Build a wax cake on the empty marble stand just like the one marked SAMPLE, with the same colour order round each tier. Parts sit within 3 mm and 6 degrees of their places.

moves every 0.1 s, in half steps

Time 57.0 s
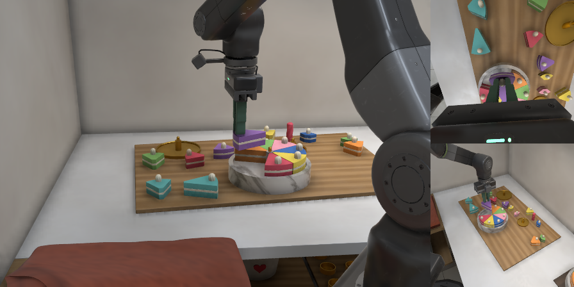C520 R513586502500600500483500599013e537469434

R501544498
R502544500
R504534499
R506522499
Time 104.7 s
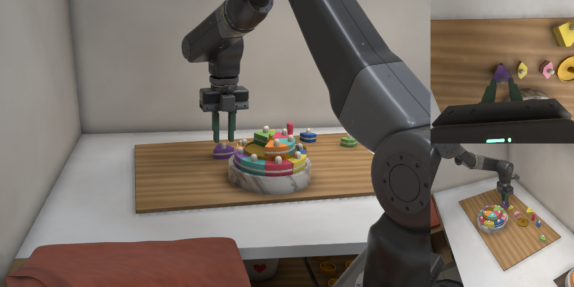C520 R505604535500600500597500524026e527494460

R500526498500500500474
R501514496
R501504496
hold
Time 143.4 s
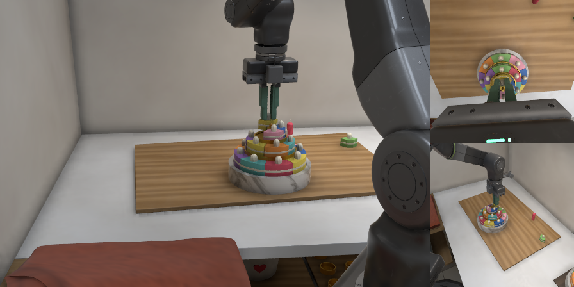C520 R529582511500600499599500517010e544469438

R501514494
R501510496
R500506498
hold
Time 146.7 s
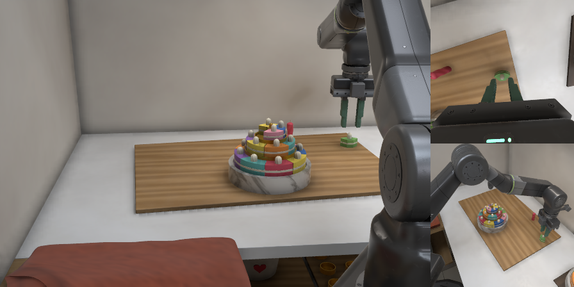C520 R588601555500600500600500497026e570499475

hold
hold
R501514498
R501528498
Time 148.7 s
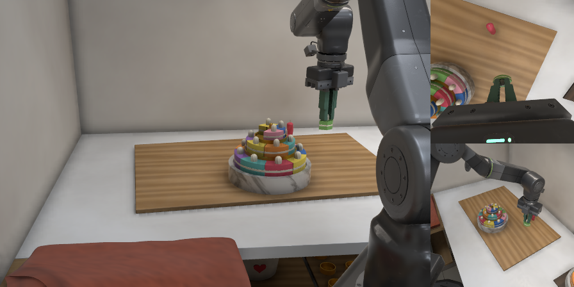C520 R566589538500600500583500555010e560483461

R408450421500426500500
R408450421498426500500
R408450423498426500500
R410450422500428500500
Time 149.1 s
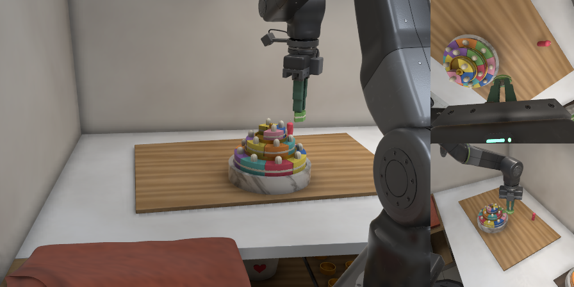C520 R546579522500600500542500591010e552472445

R412450422500430500500
R415454425498432500500
R425468435498440500500
R439484448500450500500
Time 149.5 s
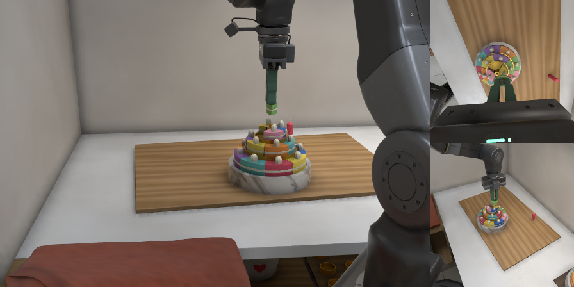C520 R528571507501600500496500600010e547465431

R459502464500466502500
R477512479500482502500
R491512490
hold
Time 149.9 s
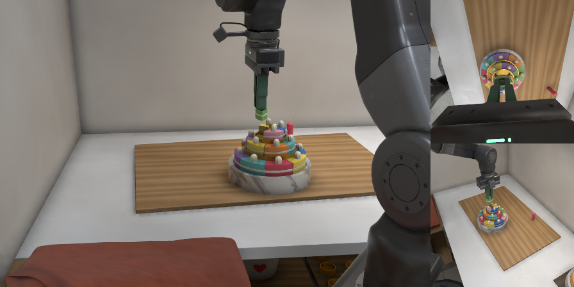C520 R524573504500600500484500599010e545464429

R501498498500500500500
hold
R502500500
R500516500
R500532498
R501538498
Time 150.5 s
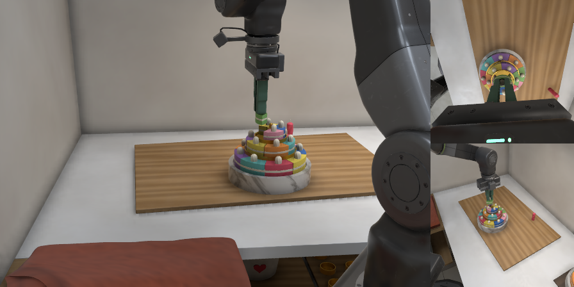C520 R524577504500600500484500599010e544465431

R503534497
R505526497
R506518499
R504514499
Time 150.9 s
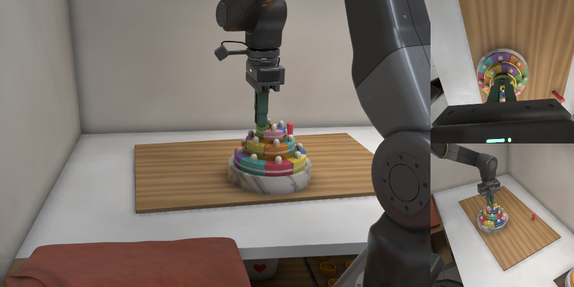C520 R525583504500600500484500599010e543467433

R501512498
hold
hold
hold
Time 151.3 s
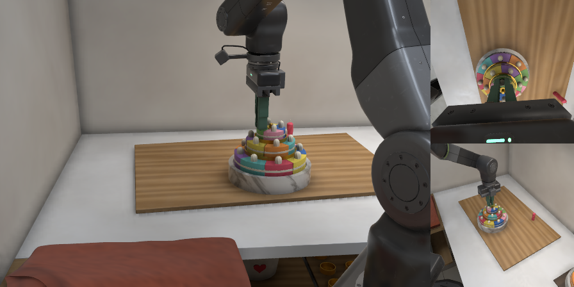C520 R525584504500600500484500599010e543467434

R501498498500500500520
hold
hold
hold
hold
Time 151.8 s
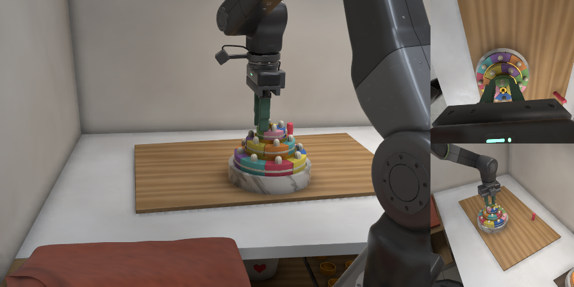C520 R525584504500600500484500599030e543467434

hold
R500488498
R500470498
R504454507
R511444520
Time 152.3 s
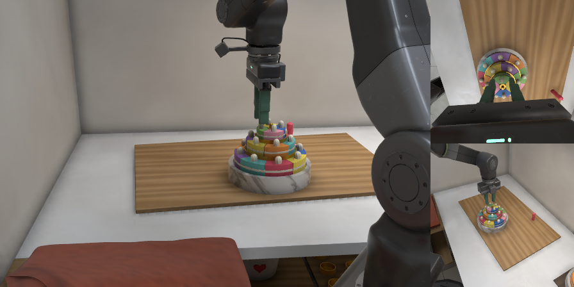C520 R525579505500600500484500599030e544466432

R518456543500498500500
R528484567
R537514588
R542532601
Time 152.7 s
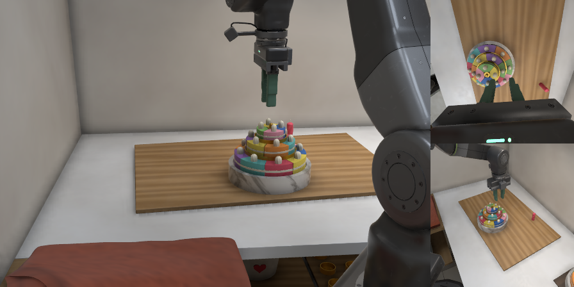C520 R531575518500600500483500599030e546469440

R543540607500498500500
R544542609
R546542609502498500500
R546542609
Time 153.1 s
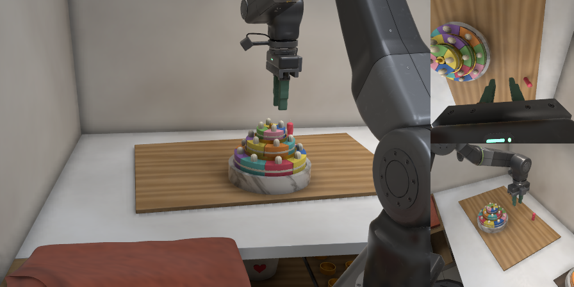C520 R540584542500600499482501598030e547484459

R542540601502498500500
R537540590
R528538567
R518534541
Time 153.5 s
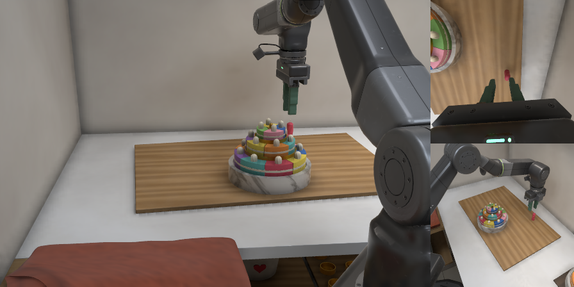C520 R549593561500600499481501598030e550501474

R506522519
hold
hold
hold
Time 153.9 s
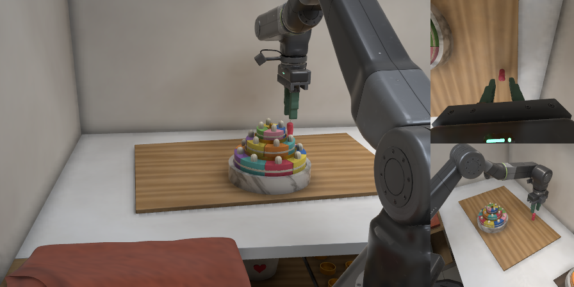C520 R550596564500600500481500598030e550505477

hold
R501512498
R501526498
R501536498
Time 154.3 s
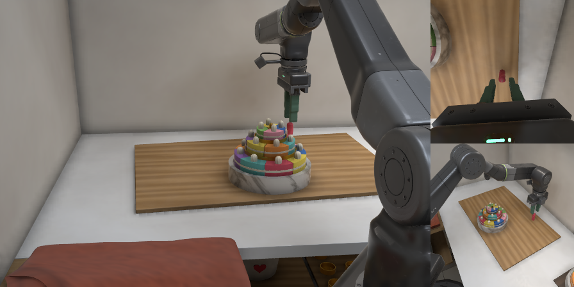C520 R550599564500600500481500598030e550506477

R500536498
R499532496
R499526496500500500470
R501514496
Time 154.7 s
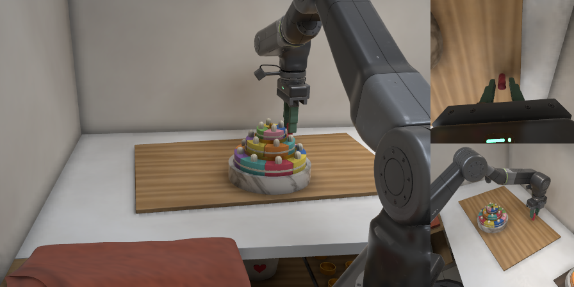C520 R549606564500600500481500598030e549509479

hold
hold
R500494498
R499482494
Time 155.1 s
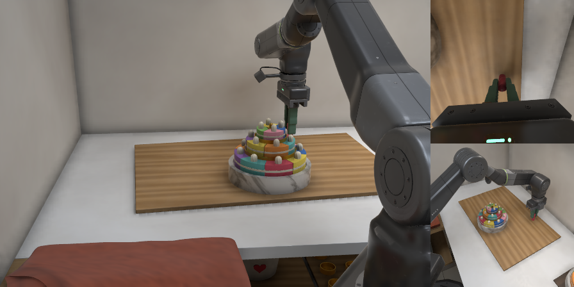C520 R550607563500600500481501598016e549509479

R496466484
R489450460
R481442437
R474438416
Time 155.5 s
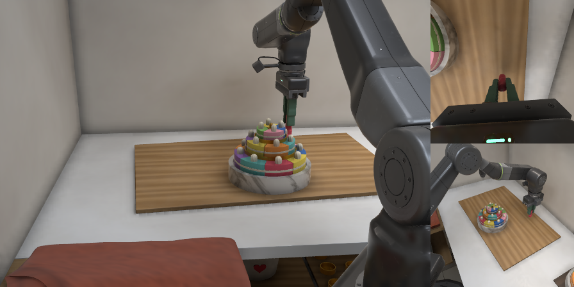C520 R547598556500600500481500598016e549499472

R470438404
R469438400
R471438400
R470438398
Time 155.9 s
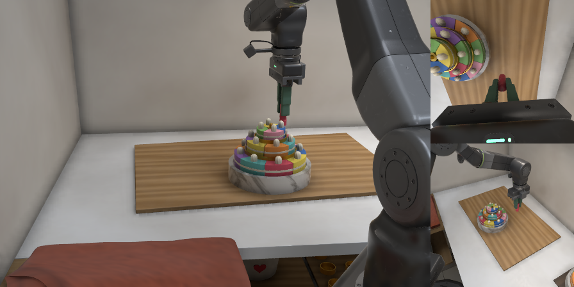C520 R540585536500600500481500598016e547480455

R468438399
R469440400
R472446404
R474458414
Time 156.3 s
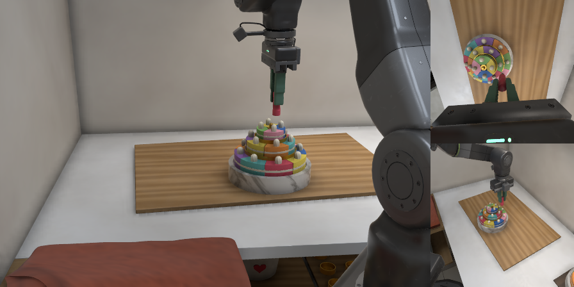C520 R534574518500600500481500598016e548467437

R479474429
R487494452
R492510473
R495512489
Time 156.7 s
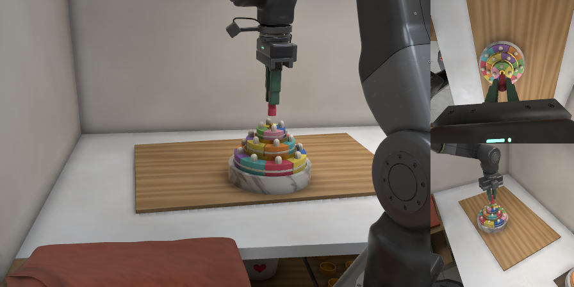C520 R530571505500600500481500598016e548463428

hold
R501498498
hold
hold
R500508500
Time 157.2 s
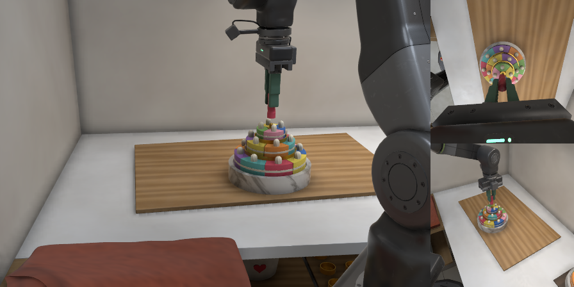C520 R530572504500600500481500598016e548463429

R500516500
R502518500
R502512500
R501510498
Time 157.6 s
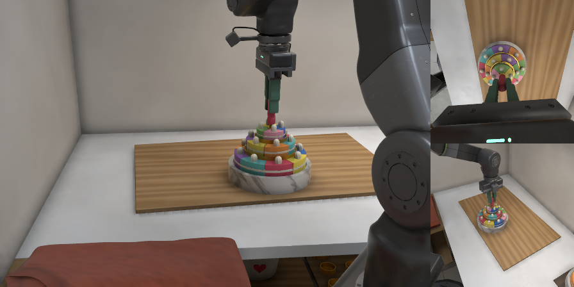C520 R530576505500600500481500598016e547464430

R500510498
R500510498
R500508498
R501504498
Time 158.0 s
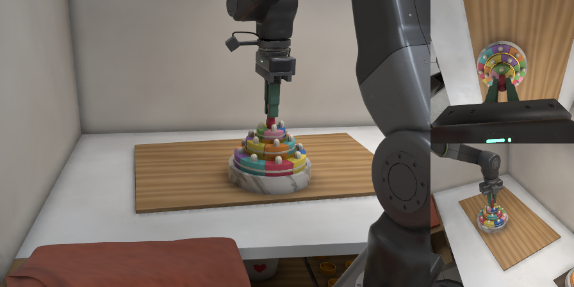C520 R530578505500600500481501598016e546465432

hold
hold
R500500498500500500524
hold
hold
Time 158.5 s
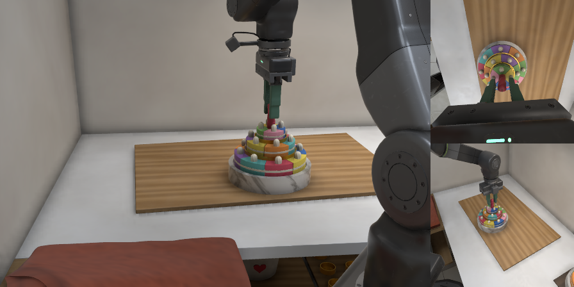C520 R530578505500600499481501598039e546465432

hold
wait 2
R501488498
R501472498
R501450498
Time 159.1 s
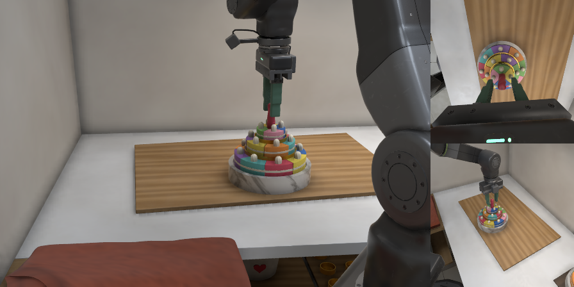C520 R530576505500600500481500598040e547464431

R501430496
R504422489
R507424476
R514436454
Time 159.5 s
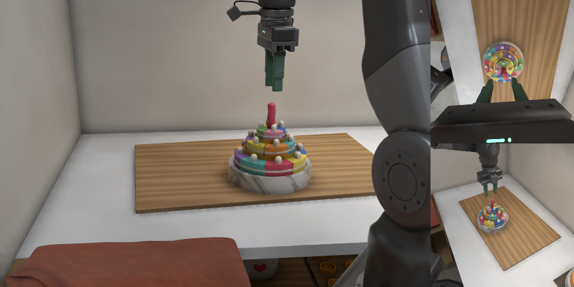C520 R531560503500600500481500598040e551460423

R524450425
R530462409
R531466411
R526474426500500500500
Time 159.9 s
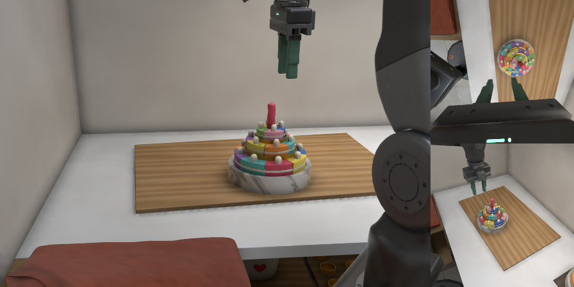C520 R536551486500600500481500598040e558454405

R516482447
R509490469
hold
R501500496
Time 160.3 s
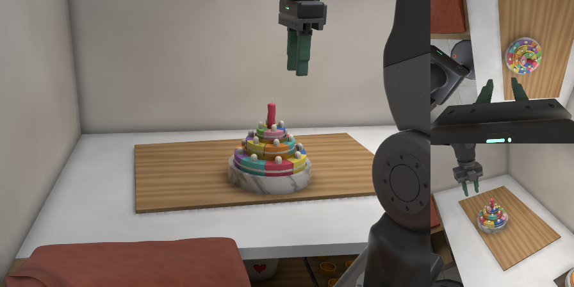C520 R539549479500600500481500598040e562453397

hold
hold
hold
hold
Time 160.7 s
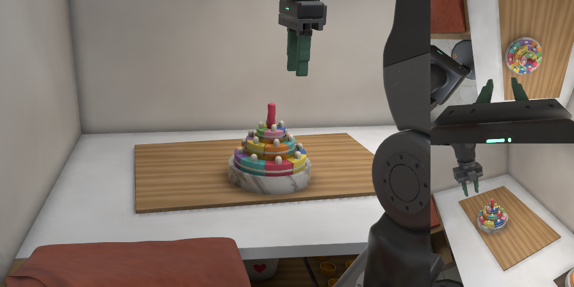C520 R539549478500600500481500598040e562453397

hold
hold
hold
hold
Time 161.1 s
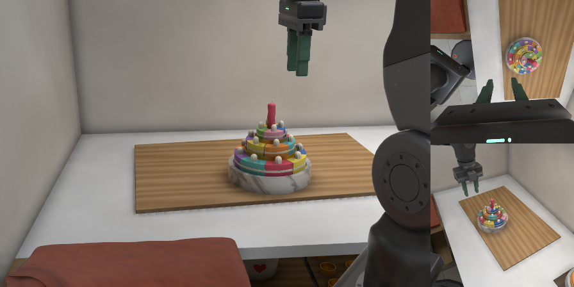C520 R539549478500600500481500598040e562453397

done
